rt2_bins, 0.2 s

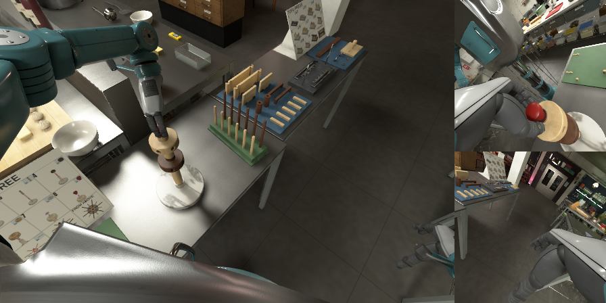R 330 -377 282, 9 15 -98, 87 -49 0, 96, tips 15 -12 123, 21 106 124, 4 106 125. L 446 323 383, 0 0 -100, 83 56 0, 44, tips 15 -17 124, 21 -76 126, 4 -76 126. Base. Camera 83 20 856, 56 16 -81, 27 -96 0

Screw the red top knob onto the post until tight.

0 128 128 128 128 128 128 0 128 128 128 128 128 128 128 128 128 127 128 128 129 128 210 138 128 128 128 128 128 128 128 128 128 128 128 128
